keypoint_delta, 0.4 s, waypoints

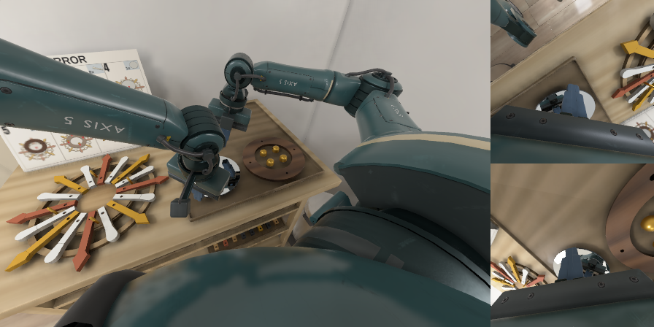R -69 319 404, -27 96 -1, 96 26 -11, 0. L -112 339 223, -22 96 14, -90 -26 35, 0. Base. Head -37 46. Camera 1185, 0 72 70, 100 0 0

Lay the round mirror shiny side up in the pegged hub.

R523513486499498521497498511 L500501500496498501504500498 B500500500
